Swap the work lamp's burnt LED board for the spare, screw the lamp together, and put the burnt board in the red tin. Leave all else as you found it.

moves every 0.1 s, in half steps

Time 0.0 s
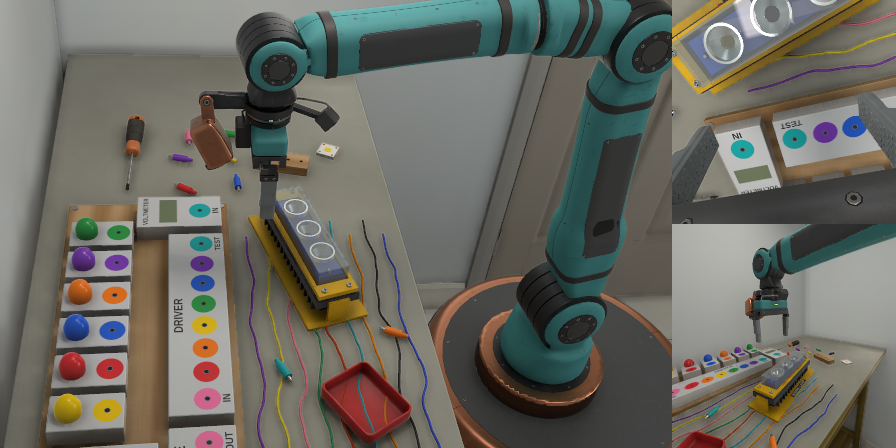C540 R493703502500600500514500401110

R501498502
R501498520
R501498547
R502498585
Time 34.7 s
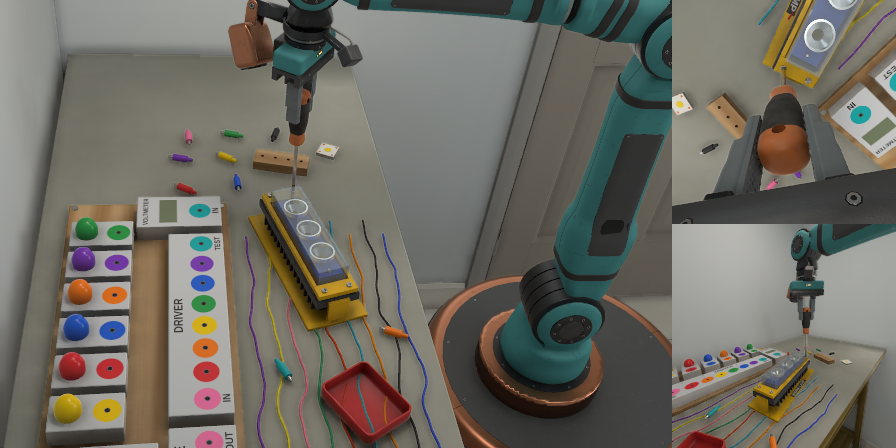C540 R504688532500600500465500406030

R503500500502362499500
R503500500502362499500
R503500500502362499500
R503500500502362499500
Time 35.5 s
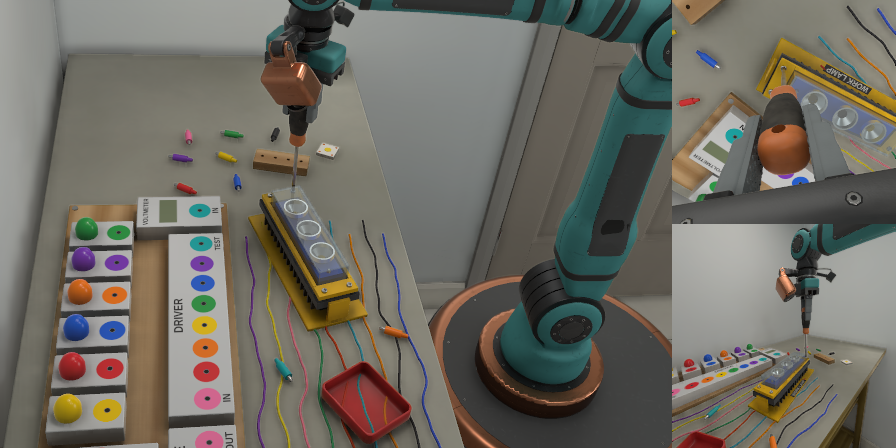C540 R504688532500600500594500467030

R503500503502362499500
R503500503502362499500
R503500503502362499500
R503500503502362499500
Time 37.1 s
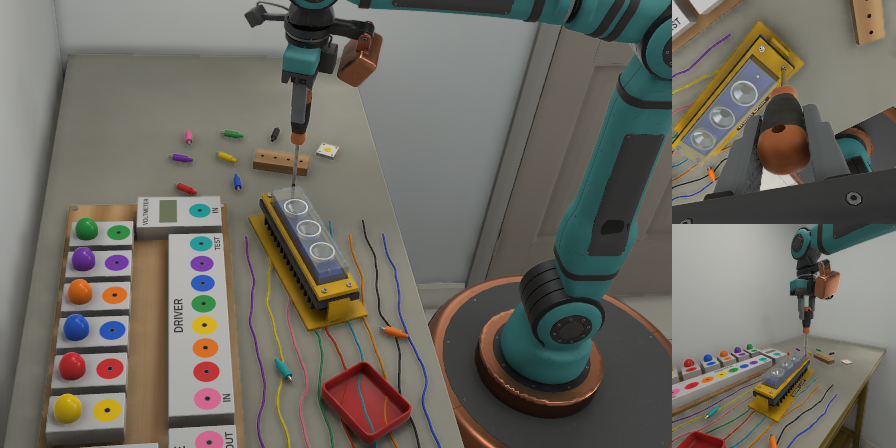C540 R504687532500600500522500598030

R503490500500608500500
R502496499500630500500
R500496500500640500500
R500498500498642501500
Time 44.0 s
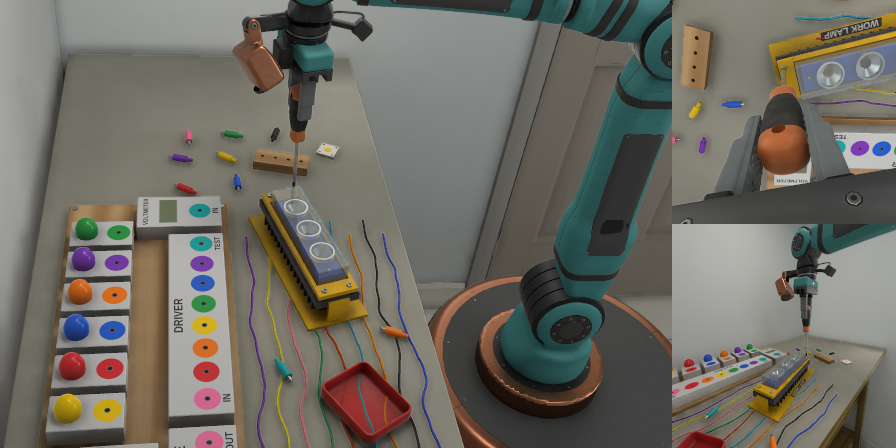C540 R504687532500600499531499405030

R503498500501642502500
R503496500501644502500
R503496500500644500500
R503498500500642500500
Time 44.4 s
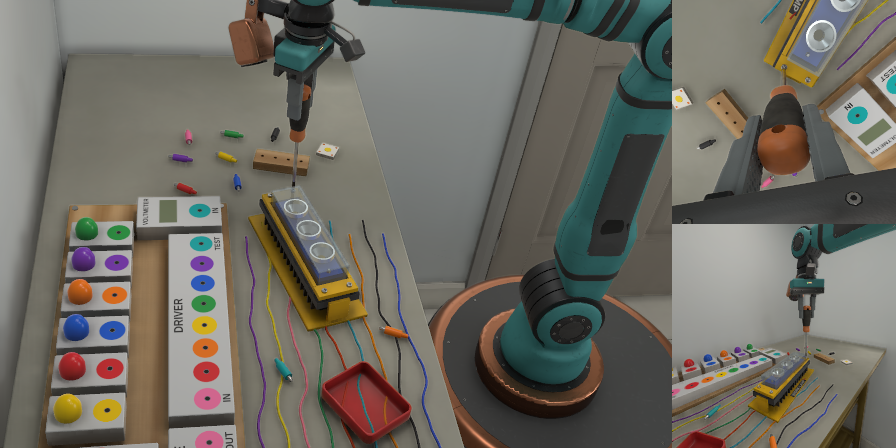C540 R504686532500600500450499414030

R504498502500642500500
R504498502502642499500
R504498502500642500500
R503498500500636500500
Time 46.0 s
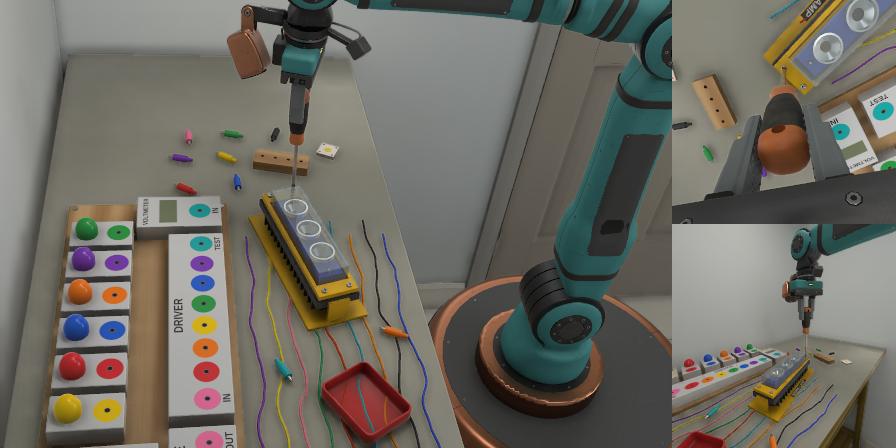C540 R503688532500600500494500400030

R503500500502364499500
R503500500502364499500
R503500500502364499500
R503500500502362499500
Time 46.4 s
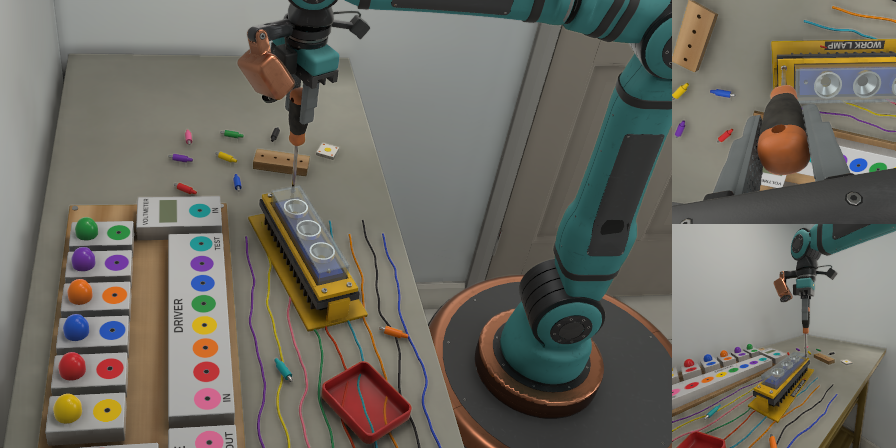C540 R504688532500600500567500426030

R504500502502362499500
R504500502502362499500
R504500502502364499500
R503500503502364499500
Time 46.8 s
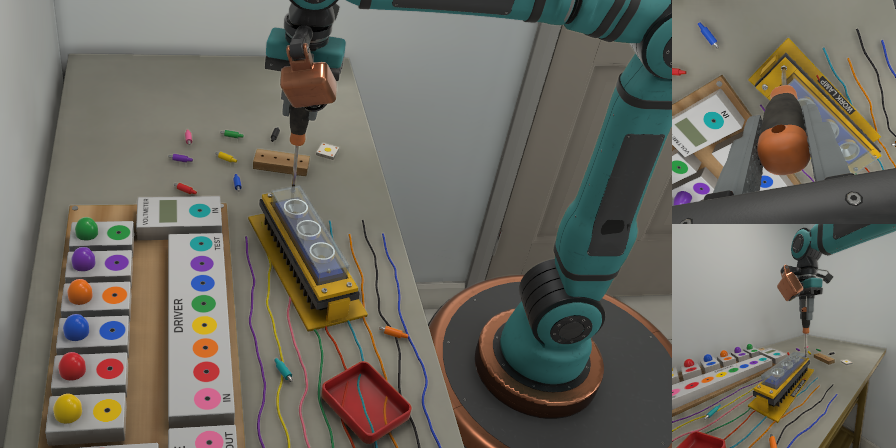C540 R504688532500600499600500496030

R503500503502364499500
R503500503502362499500
R503500500503362500500
R503500500503362500500
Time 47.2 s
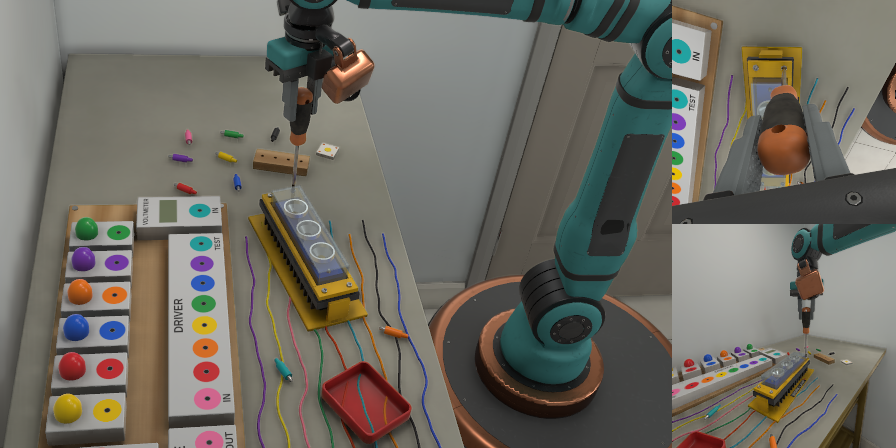C540 R504688532500600499572501569030

R504500502503364500500
R503500503503370500500
R503500503501408502500
R501500502503450500500
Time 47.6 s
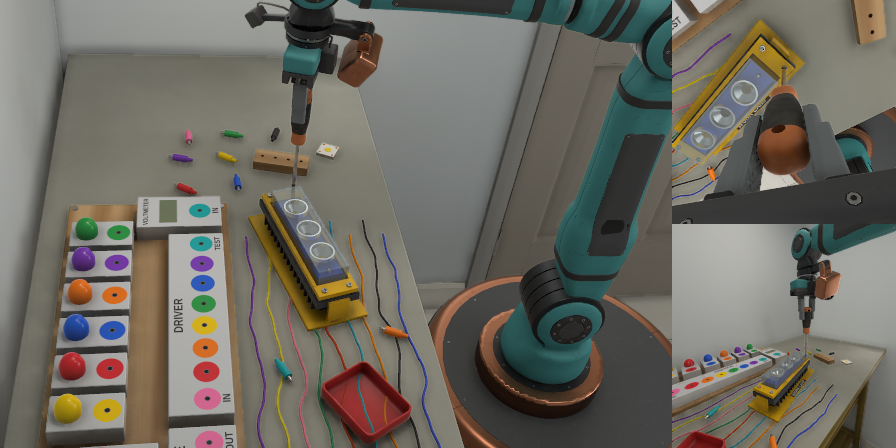C540 R504688532500600499513501599030

hold
hold
hold
R503492503500516500500
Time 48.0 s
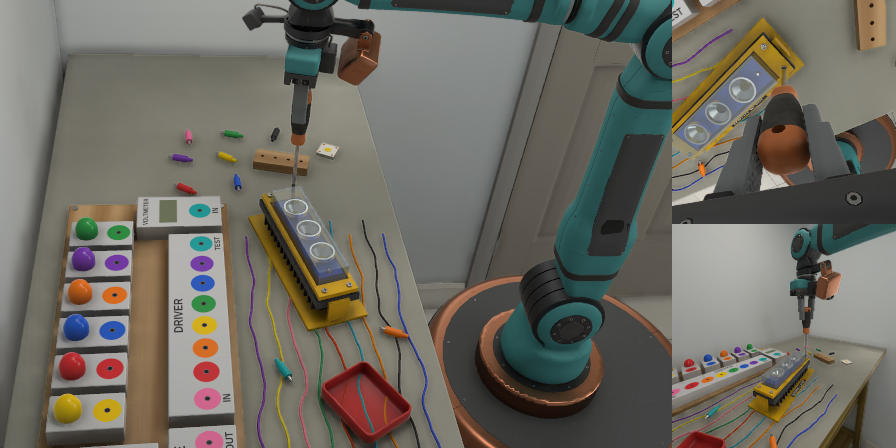C540 R504688532500600500510500600030

R501486502500538500500
R503486500501576502500
R502490499501608502500
R502494499500630500500
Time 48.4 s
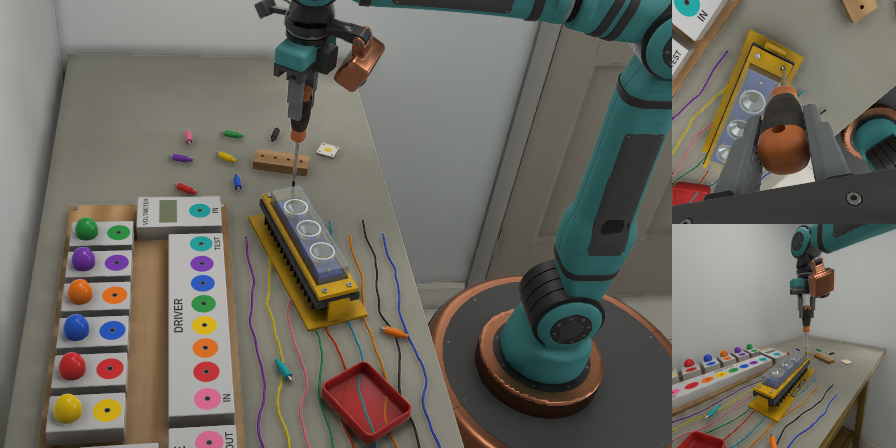C540 R504686532500600500552500585030

R500496500500638500500
R500498500500642500500
R500498500498642501500
R501498502498642501500
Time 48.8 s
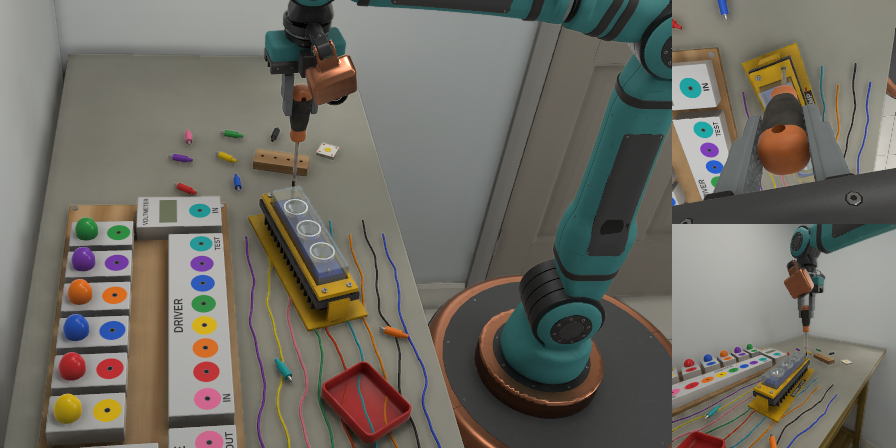C540 R504686532500600500598500520030

R501498502498642501500
R501498502500644500500
R501498502500644500500
R501498502500642500500
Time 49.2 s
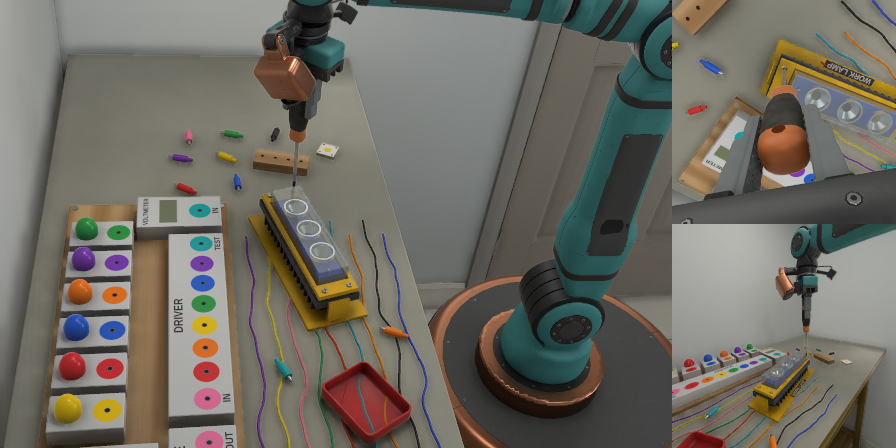C540 R504686532500600500580500440030

R501498502501642502500
R501498502501642502500
R501496502501642502500
R504496502500642500500
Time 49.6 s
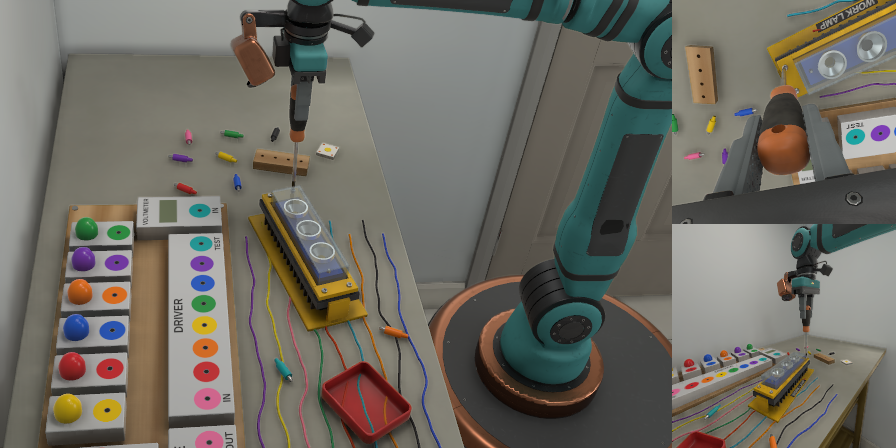C540 R503686532500600500510500401030

R504498502500642500500
R504498502500644500500
R503498500500644500500
R503498500500644500500
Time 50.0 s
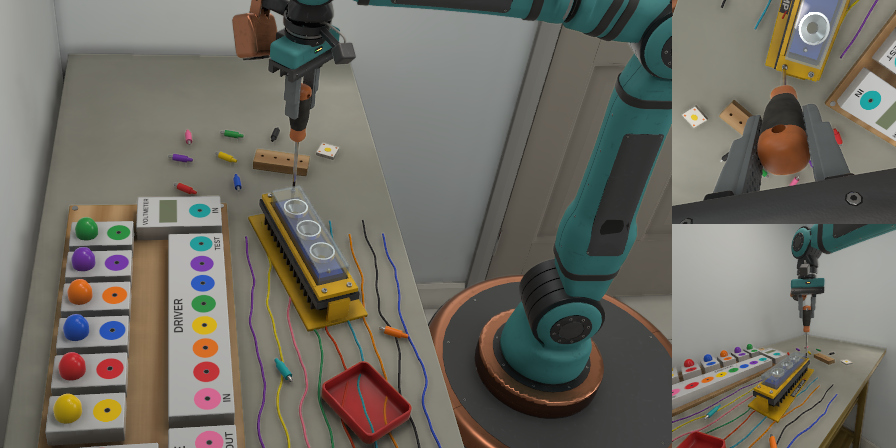C540 R504686533500600500433500426030

R504498499500642500500
R506498500500642500500
R504498499500636500500
R503504500502602499500
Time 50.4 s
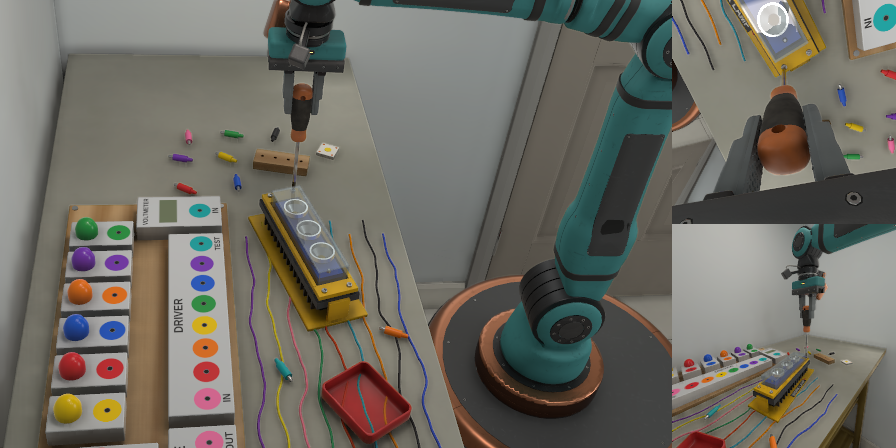C540 R504687533500600500401500489030

R503508500
R501508502502484499500
R501504502500424500500
R501500502500384500500
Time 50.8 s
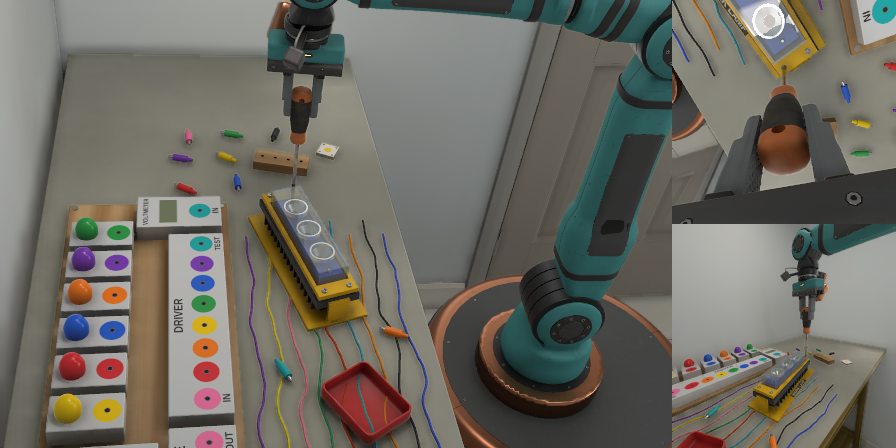C540 R504688533500600500401500488030

R501500502502368499500
R500500500502364499500
R502500499502362499500
R503500500502362499500
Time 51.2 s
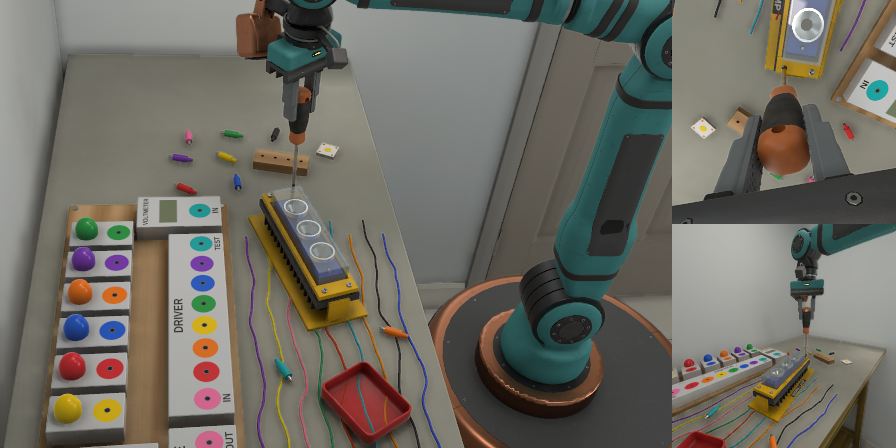C540 R504688532500600500438500421030

R503500500500362500500
R503500500500362500500
R503500500502362499500
R503500500502362499500
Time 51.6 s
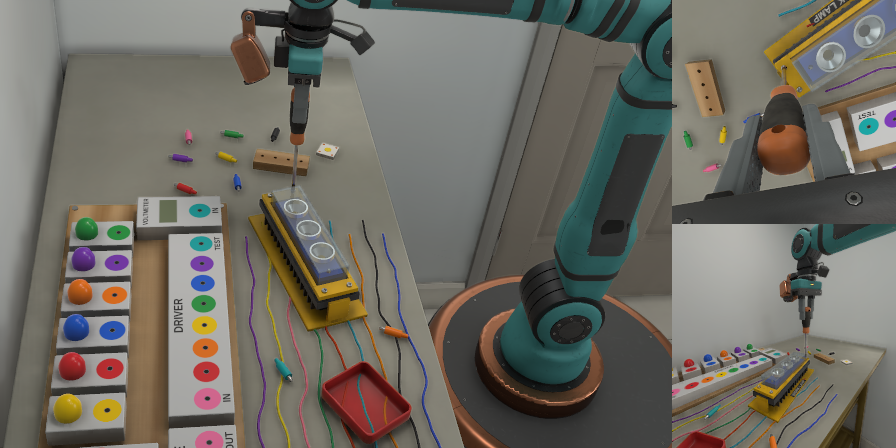C540 R504688532499600500514500401030

R503500500502362499500
R503500500502362499500
R503500500502362499500
R503500500502362499500
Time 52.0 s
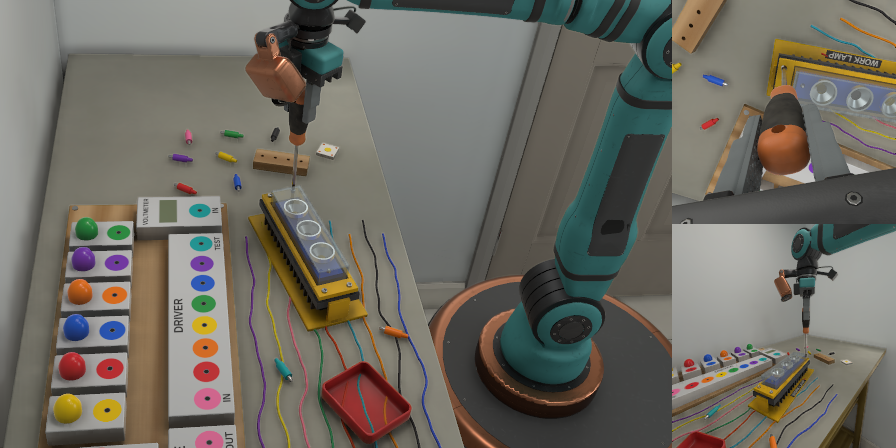C540 R504688532499600499581500441030

R501500502502362499500
R503500500502364499500
R504500502502364499500
R504500502503364500500
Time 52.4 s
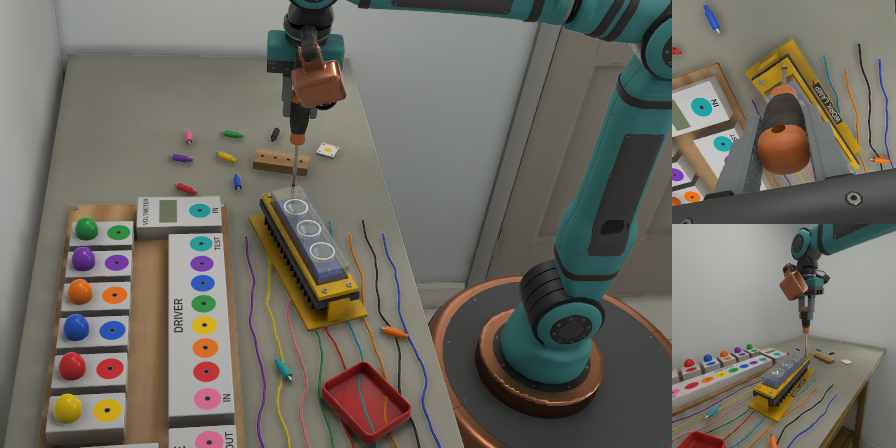C540 R504688532500600499599500516030

R504500502503362500500
R503500503503362500500
R503500503503362500500
R503500503503362500500
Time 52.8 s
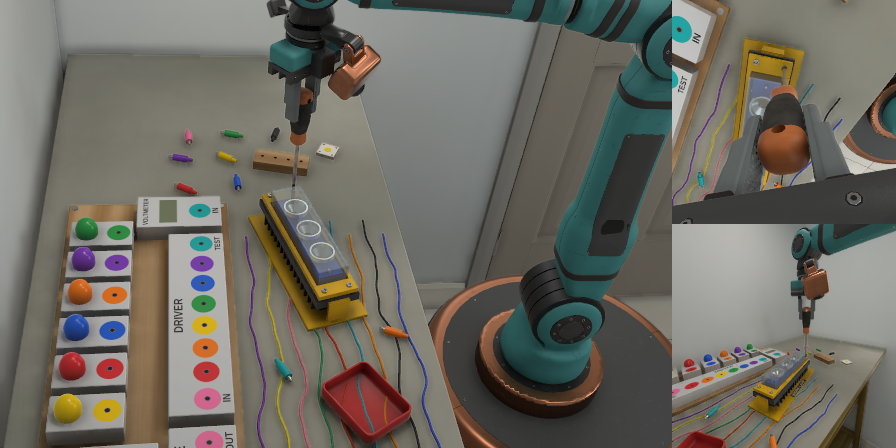C540 R504688532500600499557501582030

R503500503503370500500
R501500502503408500500
R501500502503450500500
hold
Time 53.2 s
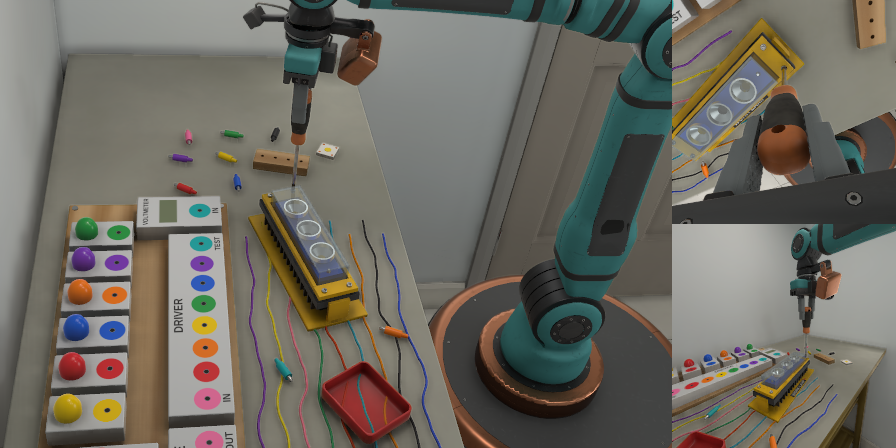C540 R504688532500600500511500599030

hold
hold
hold
R503492500501516502500
R503486500501536502500
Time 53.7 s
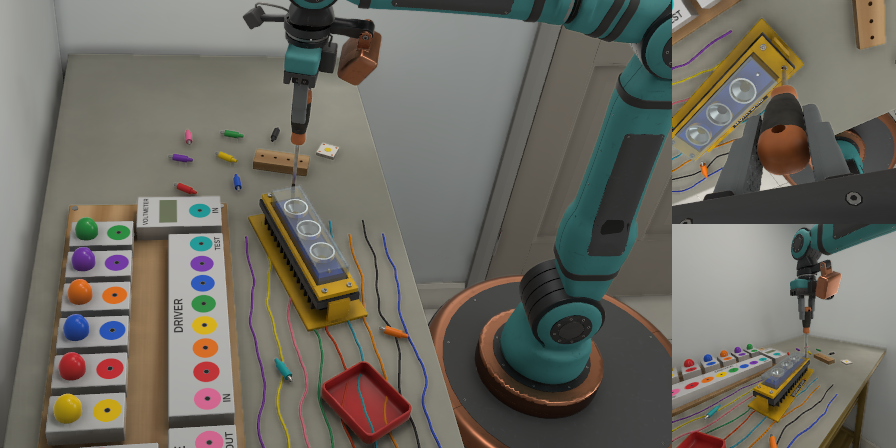C540 R504687532500600500514500599030

R503486500501574502500
R500490500500608500500
R500494500500632500500
R500496500500640500500
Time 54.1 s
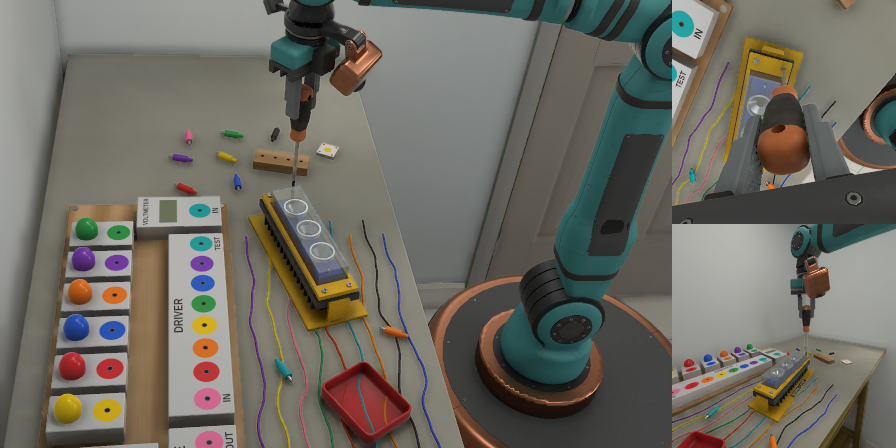C540 R504686532500600500568500573030

R500498500500642500500
R500498500498642501500
R500498500498642501500
R501498502498642501500
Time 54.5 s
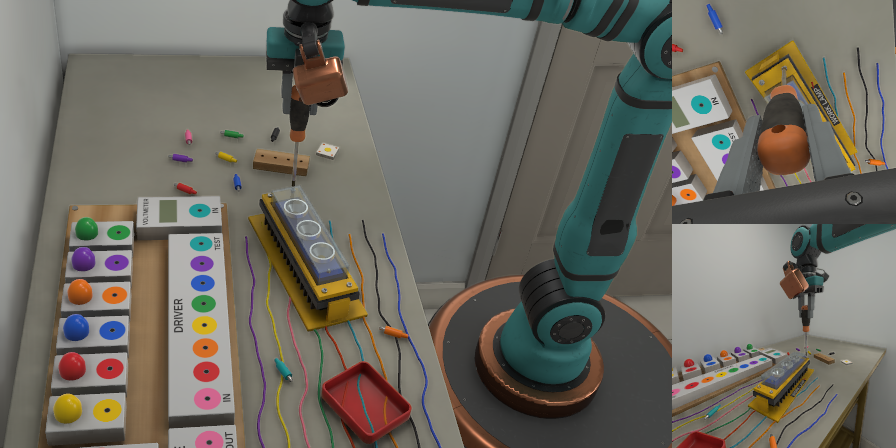C540 R504686532500600500600500499030

R501498502500642500500
R501498502500642500500
R501498502500642500500
R501498502501642502500
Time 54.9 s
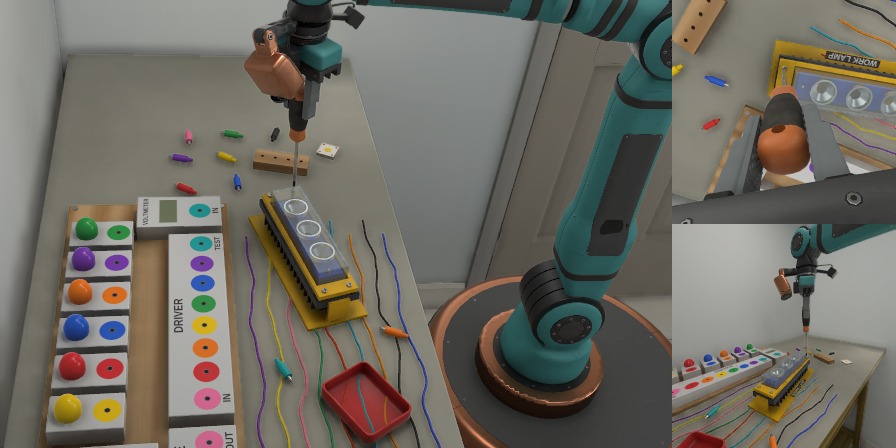C540 R503686532500600500566500425030

R503496503501644502500
R503496503501644502500
R504498502500642500500
R504498502500642500500
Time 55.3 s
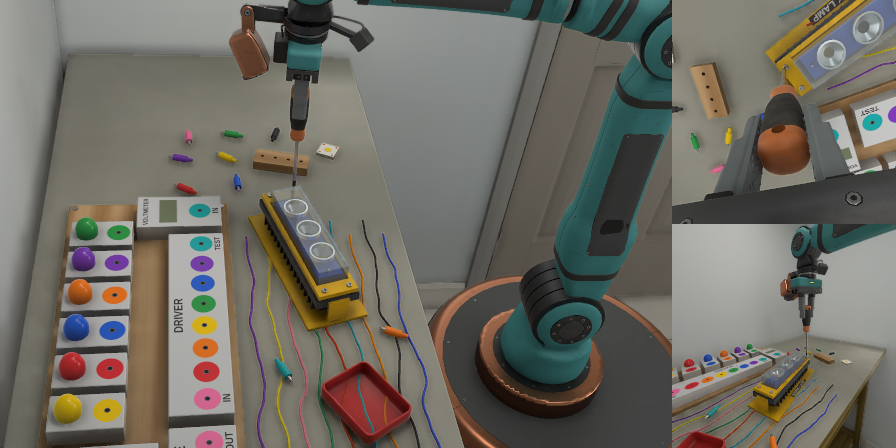C540 R504686533500600500489500401030

R503498500500642500500
R503498500500642500500
R503498500501642502500
R506498500500642500500
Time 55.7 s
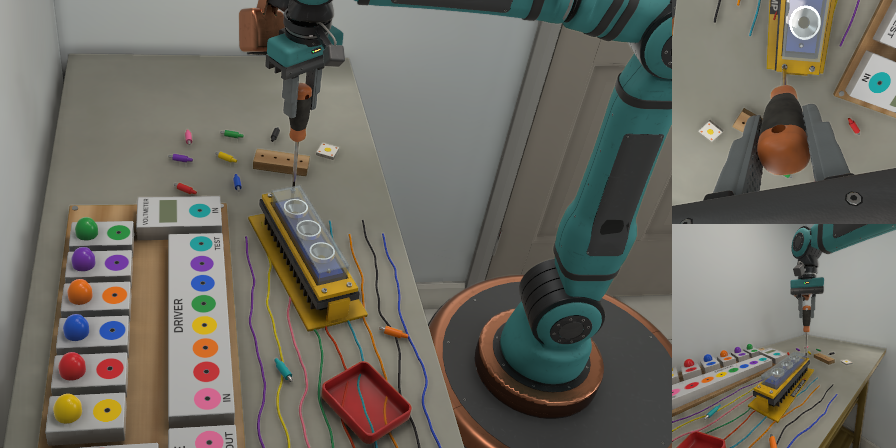C540 R504686533500600500419500441030

R506498500500644500500
R504498499500636500500
R503504500500604500500
R503508500
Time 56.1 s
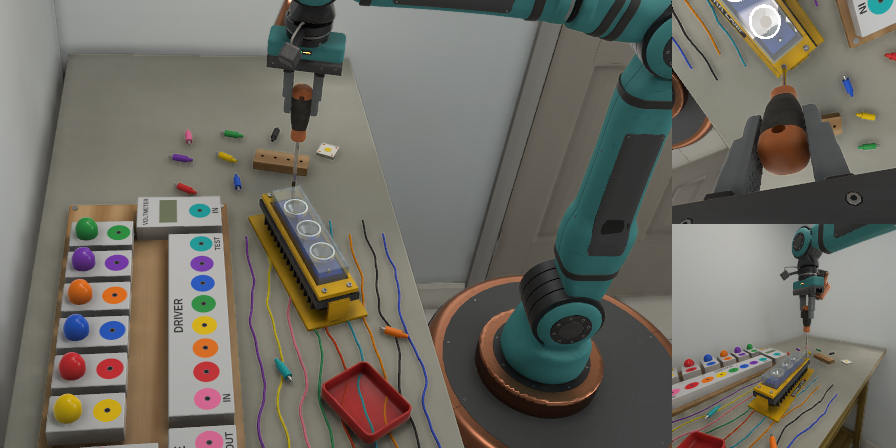C540 R504687533500600500400500509030

R503508500500486500500
R500504500500424500500
R500500500502382499500
R500500500502366499500
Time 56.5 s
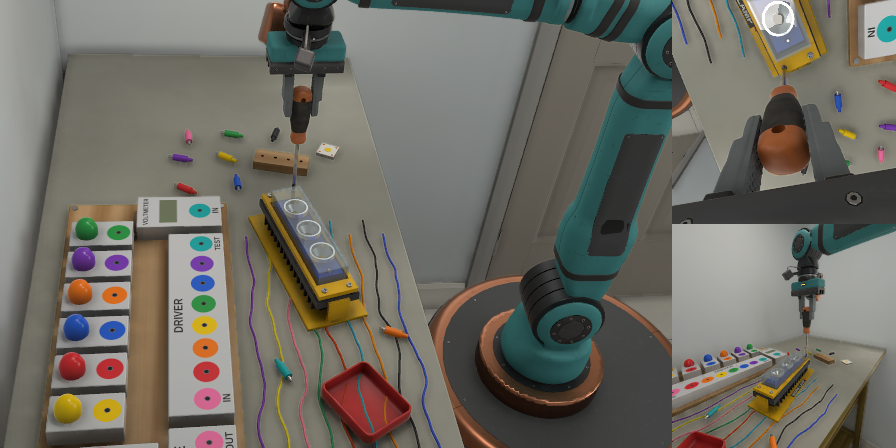C540 R504688533500600500405500469030

R500500500500362500500
R501500502500362500500
R501500502500364500500
R500500500500364500500
